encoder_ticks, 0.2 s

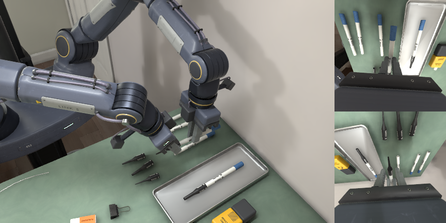R joints -28 63 16 55 -13 55 -40, 552 207 101, 8 46 -88, -98 17 1, 28. L joints 12 39 13 69 -23 75 -95, 564 272 99, -2 -11 -99, 98 -17 0, 11. Torso joints 501. Camera 947 -128 728, -56 45 -70, 64 77 -1
1733,2765,2235,2676,1897,2678,1597,28,2181,2490,2198,2832,1788,2904,971,11,501

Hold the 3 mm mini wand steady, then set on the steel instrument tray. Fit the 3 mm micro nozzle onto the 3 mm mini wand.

1738,2740,2238,2688,1900,2691,1595,28,2180,2489,2198,2832,1788,2904,972,0,501
